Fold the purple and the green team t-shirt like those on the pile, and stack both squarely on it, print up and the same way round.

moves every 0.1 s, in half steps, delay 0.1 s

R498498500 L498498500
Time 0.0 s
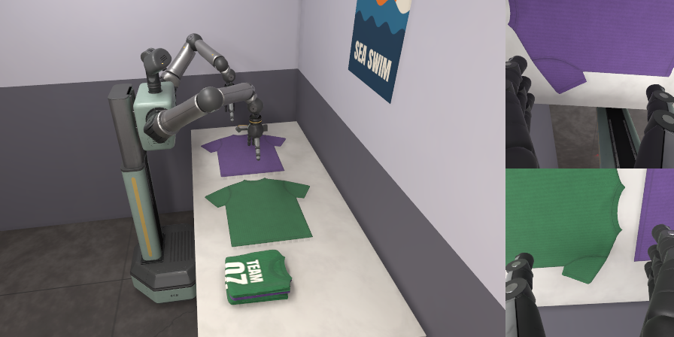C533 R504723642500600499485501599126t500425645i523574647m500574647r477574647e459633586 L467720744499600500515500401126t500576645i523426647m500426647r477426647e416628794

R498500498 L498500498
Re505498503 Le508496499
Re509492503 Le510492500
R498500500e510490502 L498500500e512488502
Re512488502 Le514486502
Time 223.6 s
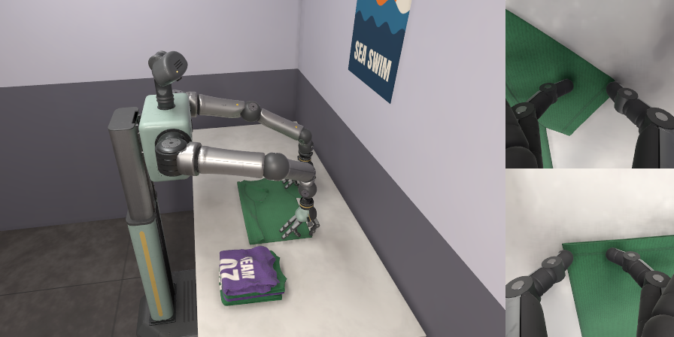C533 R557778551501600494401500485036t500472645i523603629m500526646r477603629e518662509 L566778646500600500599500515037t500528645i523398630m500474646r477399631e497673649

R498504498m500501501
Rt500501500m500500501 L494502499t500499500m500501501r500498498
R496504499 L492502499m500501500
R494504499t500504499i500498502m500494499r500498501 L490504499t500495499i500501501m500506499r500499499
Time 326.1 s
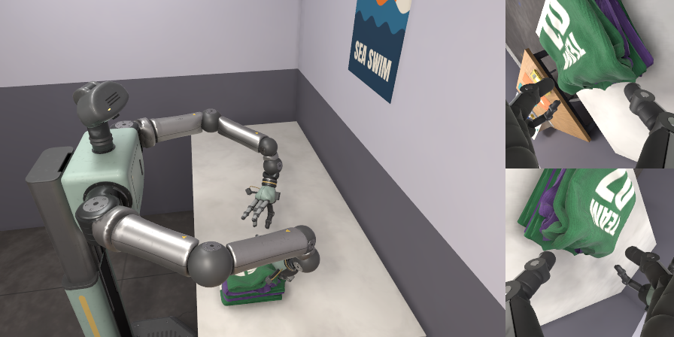C533 R516733464463572558437434541079t500451645i523603629m500548646r477602629e475653392 L508734519480574435548565559079t500549645i523398630m500452647r477398629e455661598

R496500484506526515500 L490500516487474510500
R497500492506524513500 L493500509487476510500
R497502494508524513500e480520473 L495502505487476510500e472524527
R496506499508524513500 L496506503489476508500
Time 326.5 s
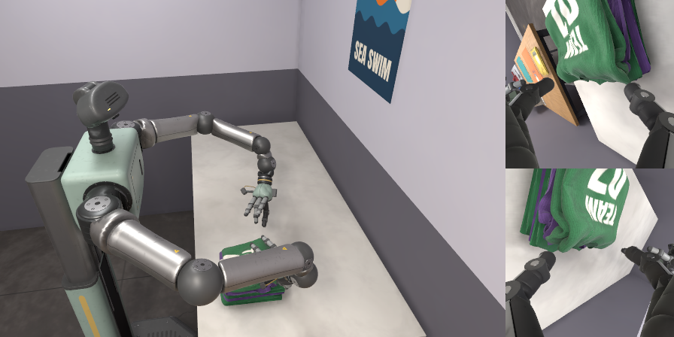C533 R516733461468565569453426548079t500451645i523603629m500548646r477602629e470659384 L506734522488566426530573561079t500549645i523398630m500452647r477398629e447668608

R494510499506524513500 L496510503489476508500
R494512501506522511500 L496512501489478508500
R496516501506520511500 L496514499489478508500
R496518501506520511500 L496516499489480508500
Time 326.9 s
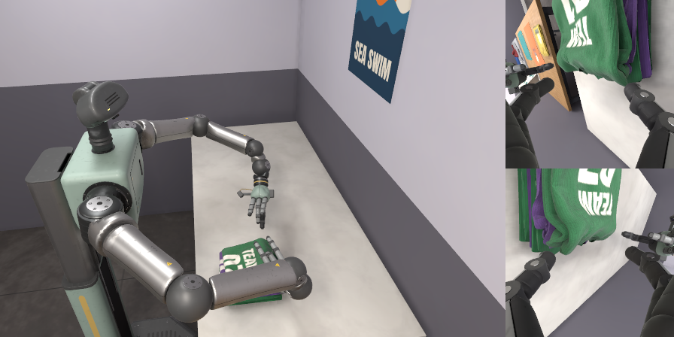C533 R515735461474559577469420551079t500451645i523603629m500548646r477602629e464664378 L506736522497560420515580559079t500549645i523398630m500452647r477398629e440674613

R496518503505518509500 L496516499489482508500
R496516503505518509500 L498514498491482507500
R496514503505516507500 L497514496493482505500
R496512503505514507500 L498510498493484505500
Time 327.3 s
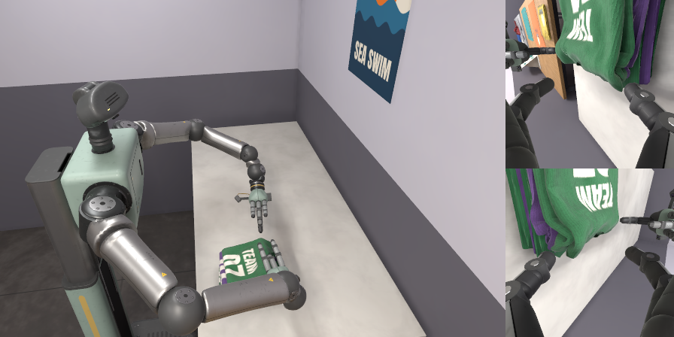C533 R515739461481554582483416551079t500451645i523603629m500548646r477602629e460669374 L506740521506554416502584554079t500549645i523398630m500452647r477398629e435681616

R496510503505514507500 L496510499493486505500
R496506503503510504500 L498506498
R496506503 L498506498498496500500
R498502502500502500500
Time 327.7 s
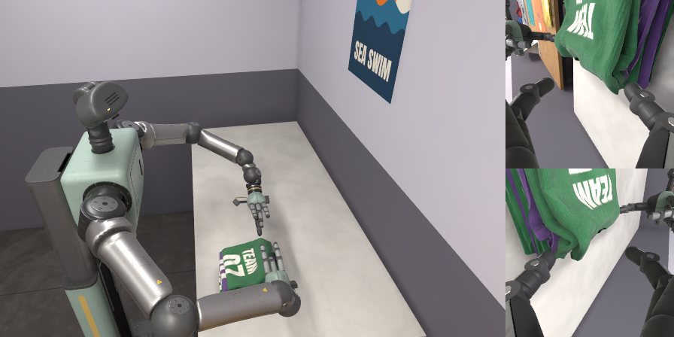C533 R515742461486551585492414550079t500451645i523603629m500548646r477602629e456673372 L506742521512550414494586550079t500549645i523398630m500452647r477398629e431685617

hold
hold
hold
R498502500m500499500 L496504501t500497500m500503500
R498506500t500503500i500498502m500494500r500499501 L496510501m500506500r500501501
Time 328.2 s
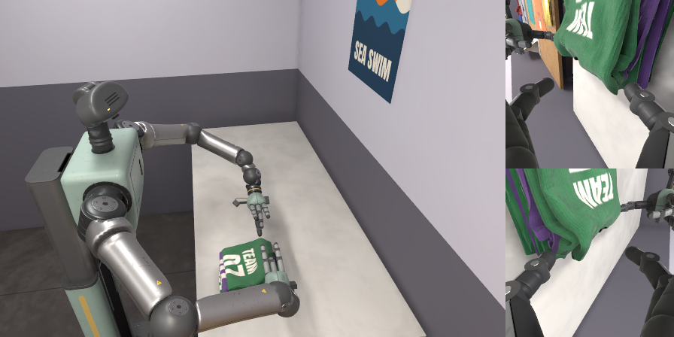C533 R515742462487551585492414550079t500451645i523603629m500548646r477602629e456673372 L506742521513550414493587550079t500549645i523398630m500452647r477398629e431685617

R499508504t500501500i500499500m500498500r500501500 L496516499t500499500m500501500r500499500
R497508507t500504500m500496500 L497516494t500497500m500503500
R495508509m500496500 L497514492t500497500m500503500
R496506511 L497512490m500504500
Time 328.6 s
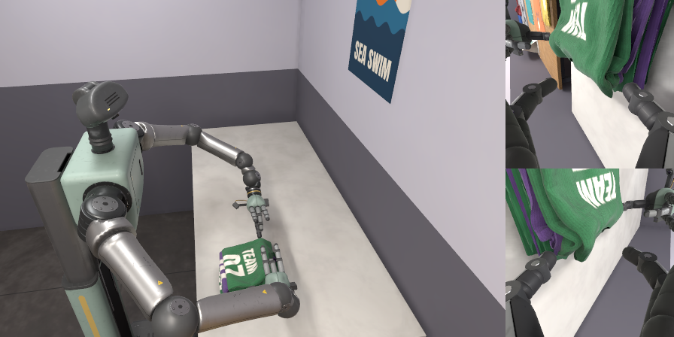C533 R515744462487551585492414550075t500452645i523600631m500545646r477603628e457674373 L506746520513550414493587549074t500547645i523398630m500455647r477397628e431687616

R496502513t500503500 L497510490t500497500
R496502513t500499500m500499500r500501499 L498506488t500499500
R496500511t500503500i500504497m500494500r500500499 L498502488t500496500i500501501m500507500r500502502
R496500511t500501500i500505496m500499500r500501499 L498502486t500499500i500500499m500501500r500501500
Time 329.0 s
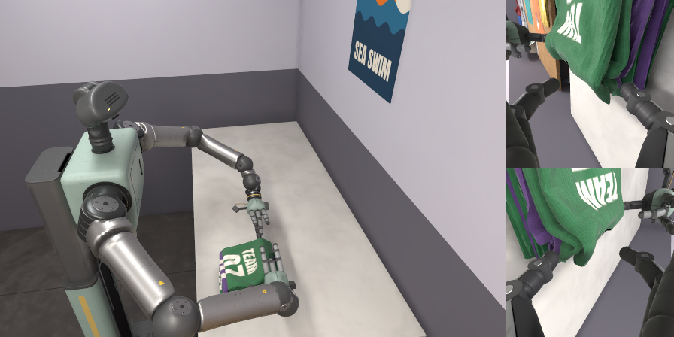C533 R515746465487551585492414550069t500455645i523598633m500541646r477601630e457675374 L506748518513550414493587550068t500545645i523398630m500459647r477397629e432688615

R497498509t500502500m500497500 L498500488t500498500m500503500
R497498507m500502500r500504496 L499500492i500499499m500497500
Rm500502500 Li500496496
Rt500501500 Li500496496r500498498
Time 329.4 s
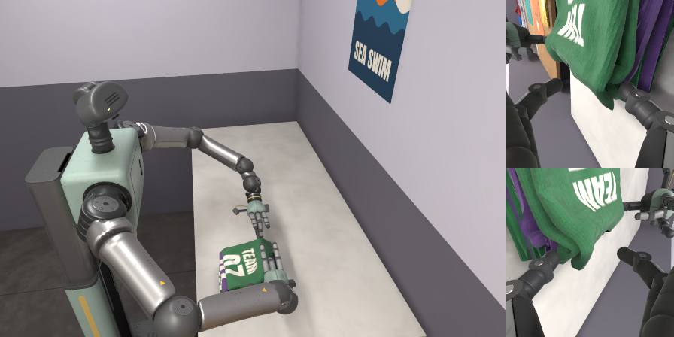C533 R514746466487551585492414550065t500456645i523601630m500539646r477600632e458676374 L506749515513550414493587550064t500543645i523401632m500462647r477401632e433689614

Rr500503498 L498498500
Li500496496r500498498
Rr500503497 Li500496496
Li500496496r500498498
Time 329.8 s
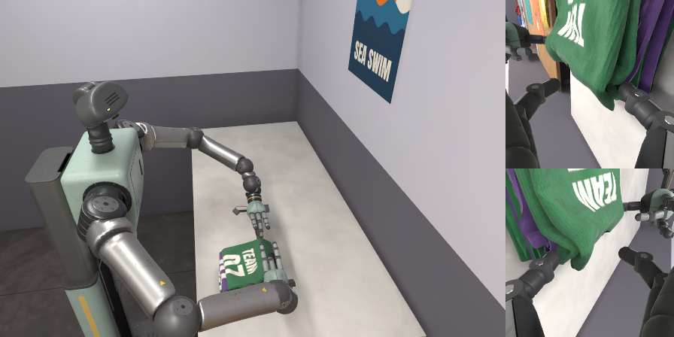C533 R514746466487551585492414550066t500457645i523601630m500540646r477602630e458676374 L506749515513550414493587550066t500543645i523400632m500459647r477403634e433689614

Rr500501499 L498498500
R497498505 L498498498
R497498507 L497498496
R495498509 L499498492
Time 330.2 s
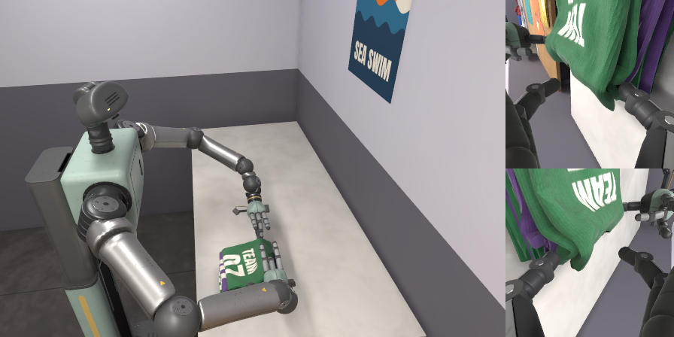C533 R514746467487551585492414550066t500457645i523601630m500540646r477603629e458676374 L506749515513550414493587550066t500543645i523400632m500459647r477405635e433689614

R496498511 L498496490
R496498513 L498496490r500495496
R496498513 L498496490
R494498513 L498496488r500496497
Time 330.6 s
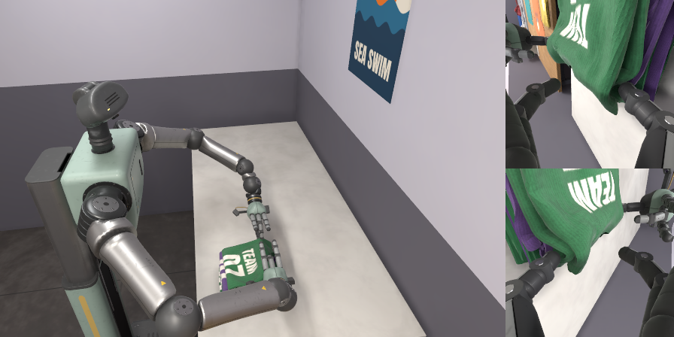C533 R514746469487551585492414550066t500457645i523601630m500540646r477603629e458676374 L506748513513550414493587550066t500543645i523401632m500459647r477404635e434690613

R494496513 L498496488r500496496
R496496513 L498496490r500496497
R498498512 L500496490
R496498513 L500496490
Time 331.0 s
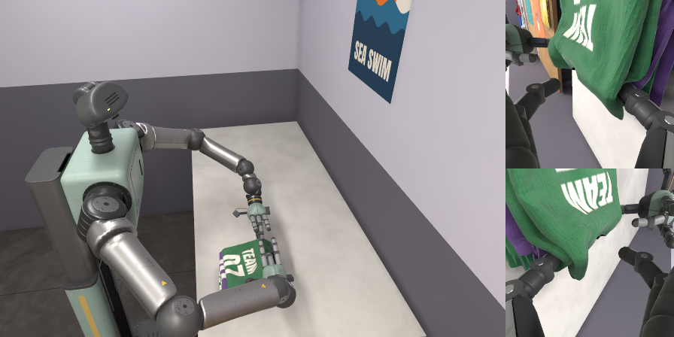C533 R513746472487551585492414550066t500457645i523601630m500540646r477603629e458677375 L507748510513550414493587550066t500543645i523401632m500459647r477399630e434690612

R496496511 L500496490
R496494511 L500494490
R498494510 L500494490
R498496510 L501494492
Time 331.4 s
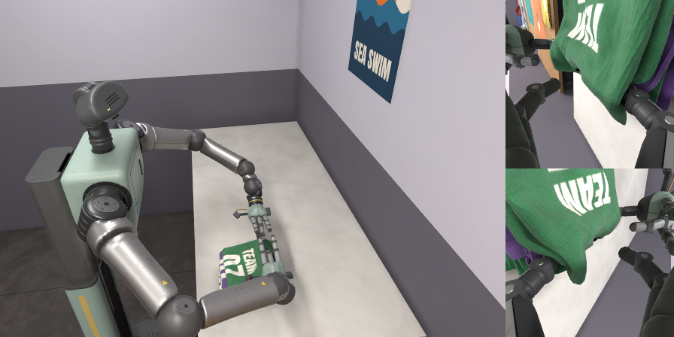C533 R513745474487551585492414550066t500457645i523601630m500540646r477603629e459677376 L507747508513550414493587550066t500543645i523401632m500459647r477398629e436690610

R497496509 L499496494
R497496507 L499496496
R497498505
hold
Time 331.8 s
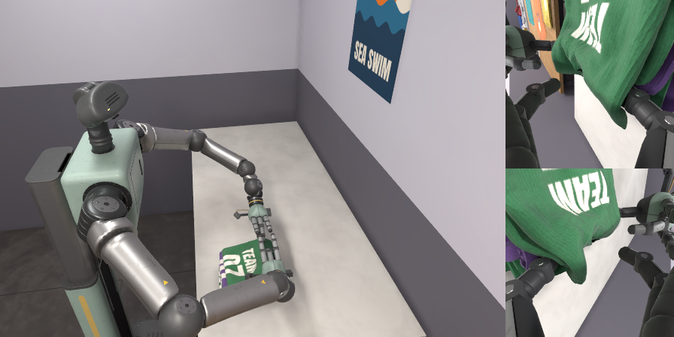C533 R513745475487551585492414550066t500457645i523601630m500540646r477603629e459677376 L508747506513550414493587550066t500543645i523401632m500459647r477398629e436691610

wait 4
R498498500t500503500m500498500 L498500502t500498500i500497497m500502500
R500500498i500501499m500495500r500499501 L499502504t500497500i500498498m500505500r500501501
R500502498t500501500m500499500r500500501 Lt500499500i500497497m500501500r500499500
R498502498t500503500m500496500 L496500503t500496500m500504500
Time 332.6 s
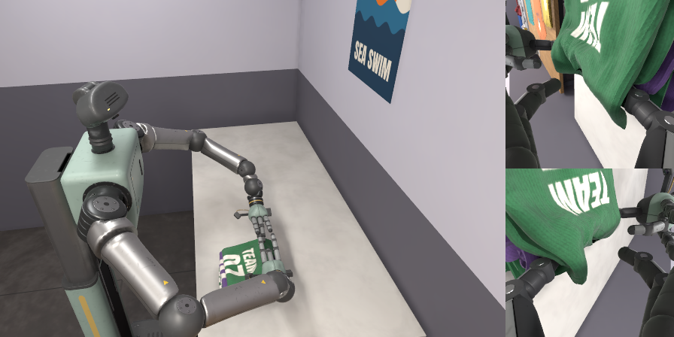C533 R513745475487551585492414550063t500458645i523602630m500539646r477603629e459677376 L508747507513550414493587550063t500542645i523401632m500461647r477398629e436691610

R498500498t500505500m500496500 L497500505t500495500m500504500
R500500498m500495500 L499500504m500505500
Rt500505500m500495500 Lt500495500m500505500
R500498500t500505500m500495500 L500498502t500495500m500505500
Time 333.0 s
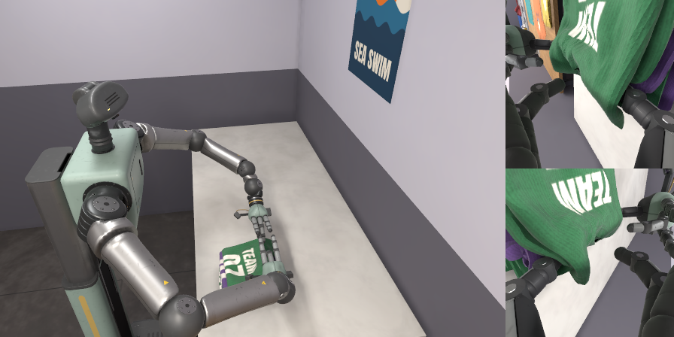C533 R513746475487551585492414550056t500461645i523601631m500535646r477602630e459678376 L508747507513550414493587550056t500538645i523401633m500465647r477398630e436691610

R502498498t500505500m500495500 L501498504t500495500m500505500
R502498498t500505500m500495500 L499498504t500495500m500505500
R500498498t500505500m500496500 L499498504t500495500m500505500
R500498498t500505500m500495500 L501496504t500494500m500505500
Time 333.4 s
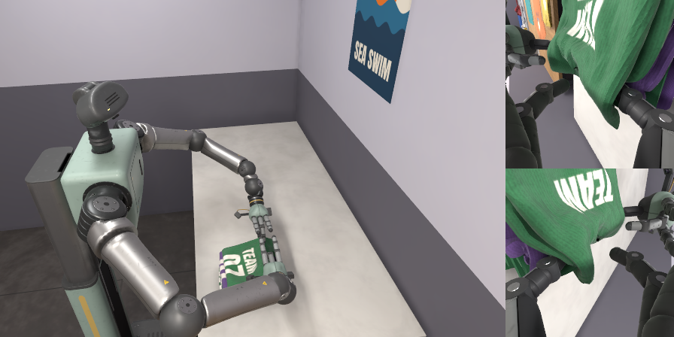C533 R514746474487551585492414550046t500466645i523601631m500530647r477601630e460677377 L508747508513550414493587550046t500534645i523401633m500470647r477398630e436691610

R500498498t500505500m500496500 L501496504t500494500m500504500
R500498500t500505500m500495500 L499498504t500494500m500505500
R502498500t500506500m500496500 L499498504t500494500m500504500
R502500498t500506500m500495500 L501498504t500496499m500505499r500500499
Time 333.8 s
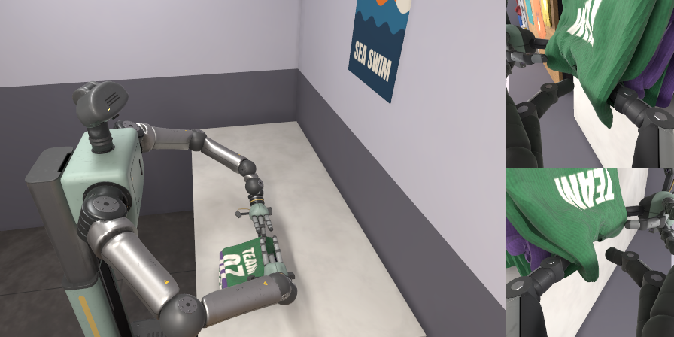C533 R515746474487551585492414550036t500471645i523601631m500525647r477601630e460677377 L509747509513550414493587550035t500528645i523401633m500475647r477398630e436690610

R500500498t500506500m500496500 L501498504t500498500m500501500r500499499
R500498498t500506500m500495500 L501498504t500496500m500504500
R502498498t500506500m500496500 L501498506t500495500m500504500
R502500498t500503499m500497499 L501498506t500495500m500505500
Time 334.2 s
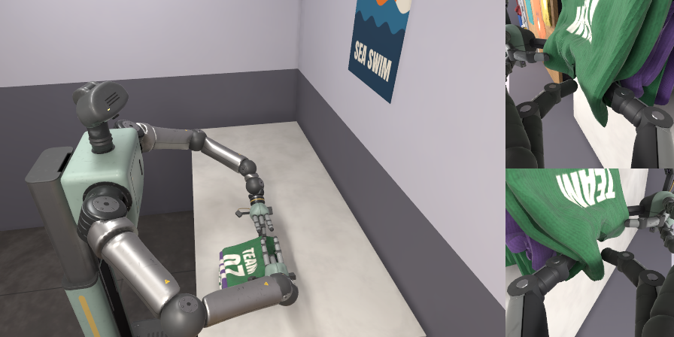C533 R515746473487551585492414550025t500477645i523601631m500520647r477601630e460677377 L509747509513550414493587550028t500524645i523401633m500479646r477400631e436690610

R502500498t500506498i500499500m500492497r500499501 Lt500494500m500505500
R500500498t500509497i500496503m500487496r500495504 L501500504t500494500m500504500
R500500498i500493505m500488496r500492506 L501500504t500494500m500505500
R500502498i500494505r500493506 L499500504t500494500m500505500
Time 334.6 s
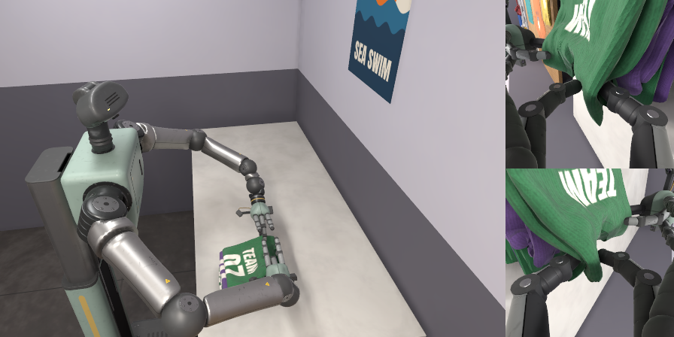C533 R516746473487551585492414550013t500482644i523598633m500513644r477600631e460677377 L510747510513550414493587550017t500519645i523401633m500484647r477399631e437690610

R499502496t500506498i500496503m500493498r500494505 L497502505t500494500m500505500
R499504496r500493504 L497504507t500494500m500505500
Ri500499501 Lt500494500m500506500
Rt500506499i500499501r500497502 L498500502t500493499m500506499
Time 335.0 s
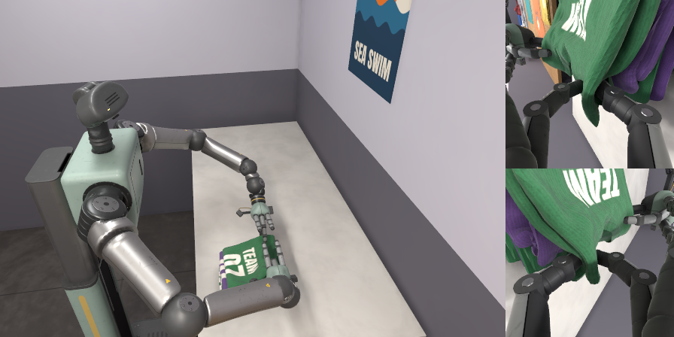C533 R517747472487551585492414550006t500485643i523590639m500509644r477592638e461678378 L510748511513550414493587550008t500513646i523401633m500488647r477399631e436690610

Rm500493498 Lt500493499m500508499
Rt500506498 Lt500497499m500506499
Rt500507498m500492497 Lt500494497m500509496r500499499
Lt500490496i500499499m500515494r500501501
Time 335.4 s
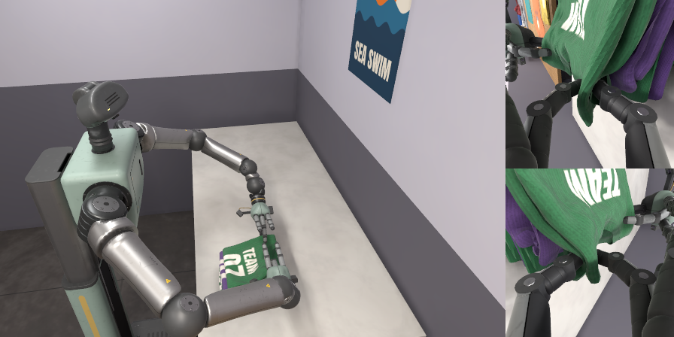C533 R517747472487551585492414550006t500486644i523589640m500509645r477586642e461678378 L510748512513550414493587550005t500511646i523401633m500489649r477399631e436690610

Lt500487494i500503502m500518491r500505504
Rm500491497 Li500505504m500518492r500508506
Li500505504r500508506
Rt500507497 Li500503502r500507505
Rt500508497 Li500502501r500507504
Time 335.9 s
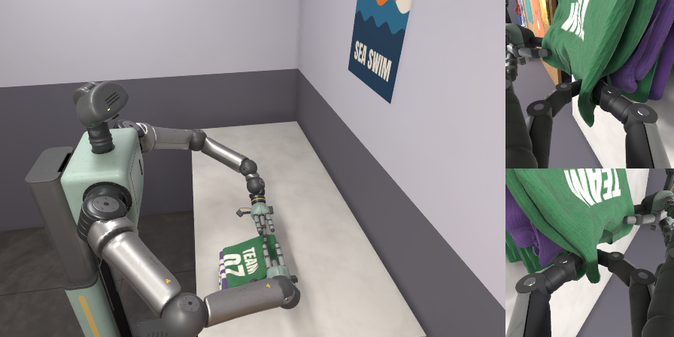C533 R517747472487551585492414550005t500486644i523589640m500509645r477587642e461678378 L510748512513550414493587550004t500511646i523408638m500489648r477406636e436690610

Li500502501r500507504
R498496500 Li500503502r500507504
R500496500 L500496502i500505503r500507504
R502496500 L501494504r500507504
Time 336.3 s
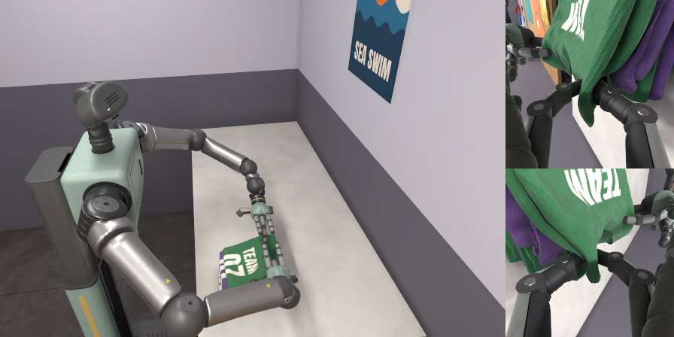C533 R517747472487551585492414550005t500486644i523589640m500509645r477587641e461678378 L510748512513550414493587550004t500511646i523411640m500489648r477414641e436690610

R502496500 L503494504
R502494500 L503494504i500503501
R502494500 L503494504
R504494499 L503494506i500503501
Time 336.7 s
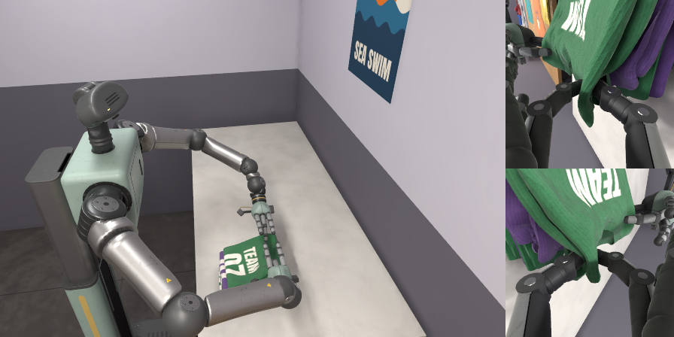C533 R518747471487551585492414550005t500486644i523589640m500509645r477587641e461677378 L511747512513550414493587550004t500511646i523416642m500489648r477420645e437689610

R504494499 L503494506i500504502
R504494499r500502499 L503494506i500505502
R502494500 L501494504
R502494500 L501494504
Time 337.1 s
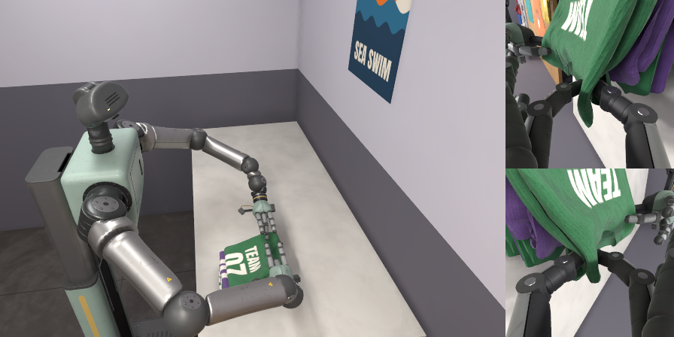C533 R519746471487551585492414550005t500486644i523589640m500509645r477587641e462677379 L512746513513550414493587550004t500511646i523420644m500489648r477421645e437689610

hold
L498496502
hold
hold
R498498500
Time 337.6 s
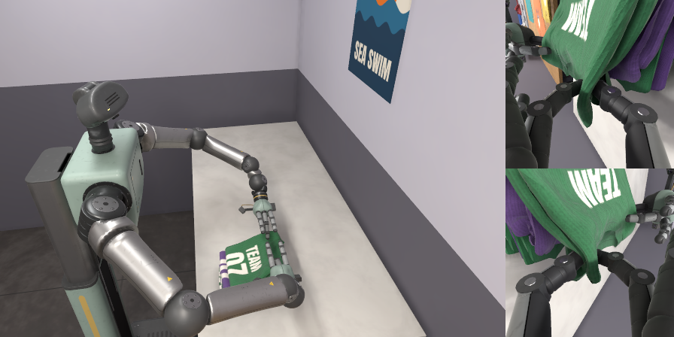C533 R520745471487551585492414550005t500486644i523589640m500509645r477589640e462677379 L513746514513550414493587550004t500511646i523423645m500489648r477421645e437688610

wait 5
R496498501
R494498501 L496498501
R494498501 L494498499
R492500501 L492500499
R492500499 L492500499
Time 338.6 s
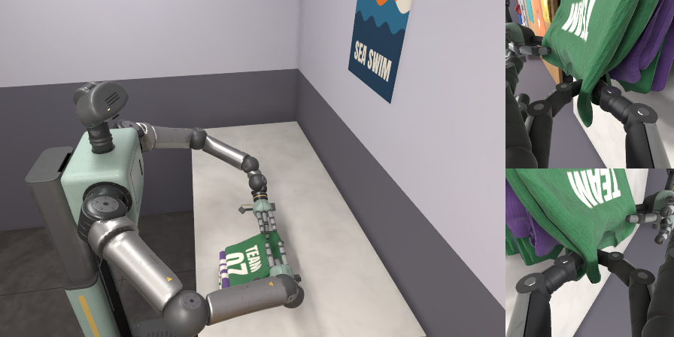C533 R519745471487551585492414550005t500486644i523589640m500509645r477589640e462677378 L512746513513550414493587550004t500511646i523423645m500489648r477421645e437688610

R490500500m500490496 L492500499
R490500500 L490500500
R490500500 L490500500
R490498500 L490498500
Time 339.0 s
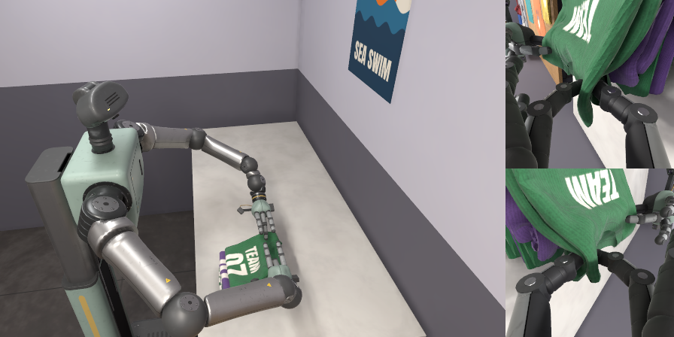C533 R517746471487551585492414550005t500486644i523589640m500509645r477589640e461677377 L511746513513550414493587550004t500511646i523423645m500489648r477421645e436689611

R488500500 L490498500
R488500500 L490500500
R488500500 L492500499
R490500502 L492500499
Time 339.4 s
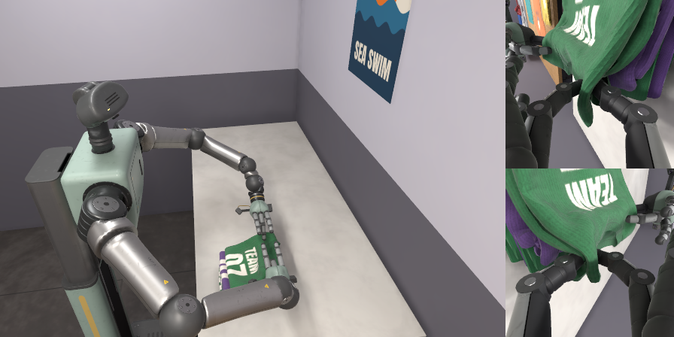C533 R516746470487551585492414550005t500486644i523589640m500509645r477589640e459677376 L509746513513550414493587550004t500511646i523423645m500489648r477421645e435689612

R492500501 L492500499
R494500499 L494498499
hold
R496498501
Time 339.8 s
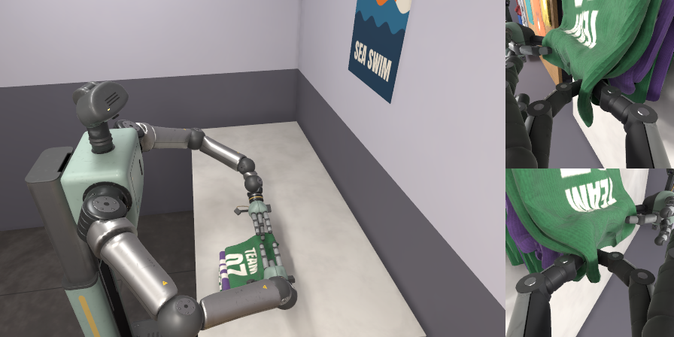C533 R514746470487551585492414550005t500486644i523589640m500509645r477589640e459677376 L508747513513550414493587550004t500511646i523423645m500489648r477421645e434690612

hold
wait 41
R500498500
R502498502 L502500502
R504498501 L505500503e509494495
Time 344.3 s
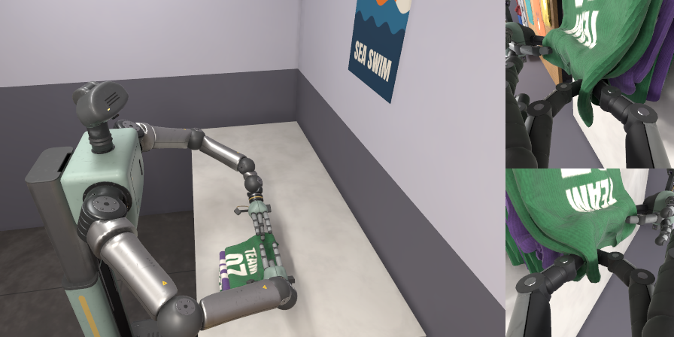C533 R514746470487551585492414550005t500486644i523589640m500509645r477589640e459677376 L508747512513550414493587550004t500511646i523423645m500489648r477421645e434690612

R508500501 L507500503e511492494
R510500502 L509500503
R509500505 L511500504
R509502503 L509502505
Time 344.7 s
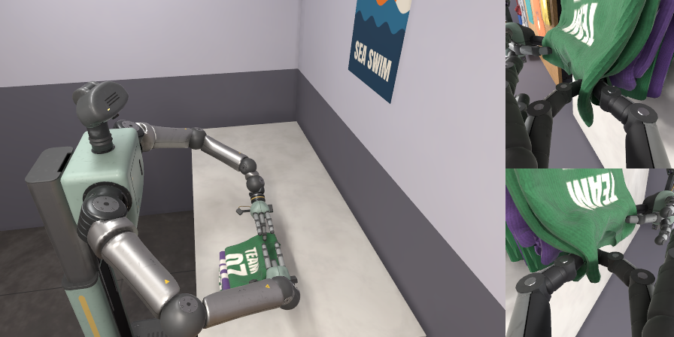C533 R517747471487551585492414550005t500486644i523589640m500509645r477589640e460677377 L510747513513550414493587549004t500511646i523423645m500489648r477421645e436689611

R508502501 L507504503
R508504501 L507506503
R507506503 L505506503
R505508503 L503508504
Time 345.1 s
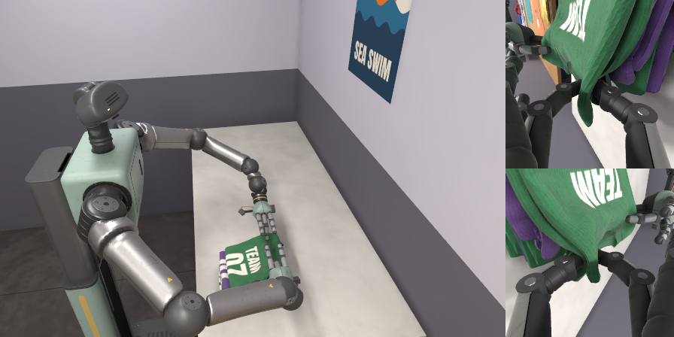C533 R519748471487551585492414550005t500486644i523589640m500509645r477589640e462678379 L512748514513550414493587549004t500511646i523423645m500489648r477421645e437689610

R504510501 L503512504
R500510500 L500512502
R498510500 L498510500
R496510501 L498510500
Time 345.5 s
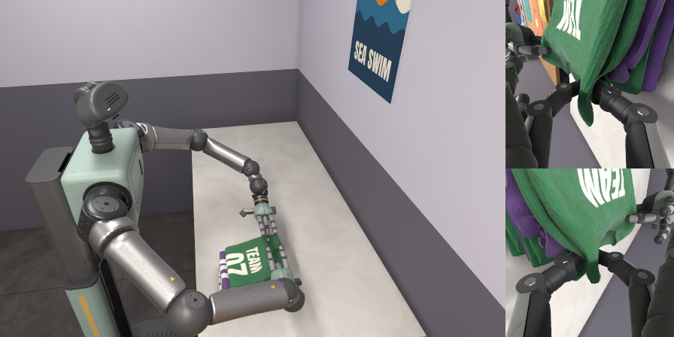C533 R520750471487551585492414550005t500486644i523589640m500509645r477589640e463679381 L513751514513550414493587549004t500511646i523423645m500489648r477421645e438690609

R496508503 L498508500
R498506502 L496504501
Rm500491496 L496502501t500488495m500517492
R496498501t500500499i500503498m500499499r500504497 L498498498t500497498i500493497m500508496r500494497
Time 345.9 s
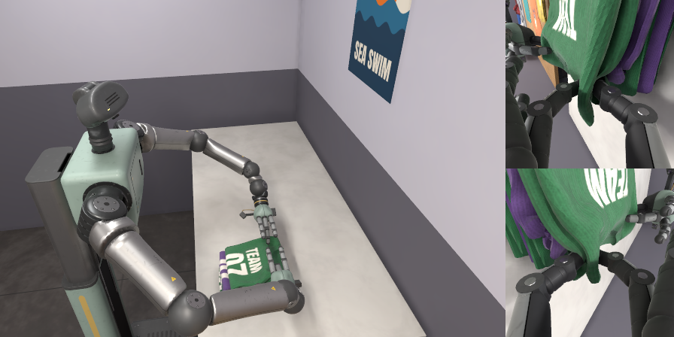C533 R520752471487551585492414550005t500486644i523589640m500509645r477589640e463680381 L513753514513550414493587550004t500511646i523423645m500489648r477421645e438690608

R496494503t500487501i500509493m500515502r500509493 Lt500514500i500486492m500489499r500484490
R496492503t500478501m500525502 L499492496t500525499i500481489m500477499r500483489
R497492505t500477500m500527501r500508493 L497492496t500527499m500474499r500487491
R499492504t500484500i500505496m500517500r500508493 L498492498t500519499i500488492r500488491
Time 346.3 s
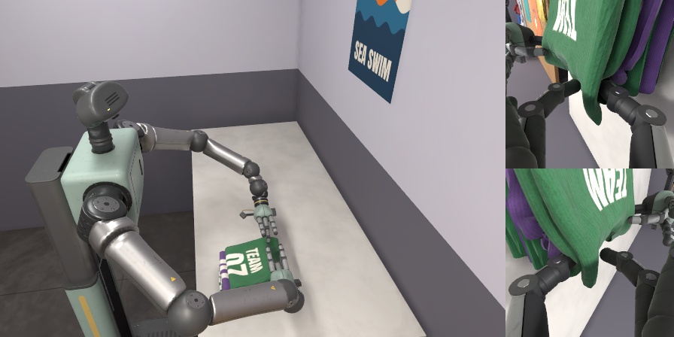C533 R520752472487551585492414550032t500474645i523594636m500524647r477596635e463680381 L513752513513550414493587549029t500524646i523408637m500477647r477407637e438690608

R499492504i500505496r500506495 L498494498t500510499i500492493m500491499
R497492505t500497500m500502500 L500494498m500498500
R496494503i500504497 L498492498t500501500
R498494502i500504497e507492505 L498492498
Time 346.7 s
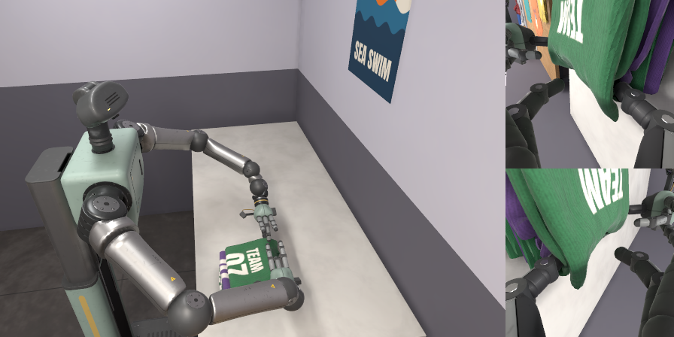C533 R520750472487551585492414550055t500463645i523597634m500536647r477603629e463679381 L513751513513550414493587549056t500538645i523399630m500464646r477397629e438690608

R497492505i500504496 L498494498
R497492505i500504497 L498494498
R497492505i500504497 L498494498
R497492505 L500492498
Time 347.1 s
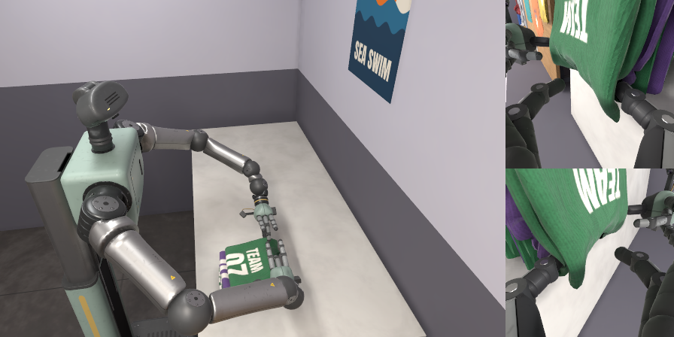C533 R520749473487551585492414550056t500463645i523600631m500536647r477603629e463678381 L513750512513550414493587550056t500538645i523398629m500464647r477397629e438690608

R496492503 L497492496
R498492502 L497492496
R498494502 L498494498
R497494505 L498494498
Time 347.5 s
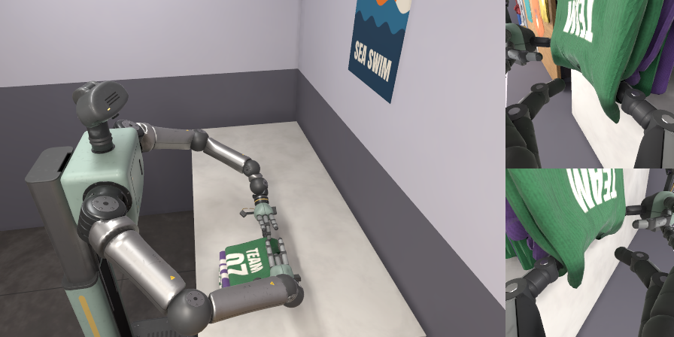C533 R520748474487551585492414550056t500463645i523602630m500536647r477603629e463678381 L514749512513550414493587550056t500538645i523398629m500464647r477397629e439689608

R497494505 L497492496
hold
hold
hold
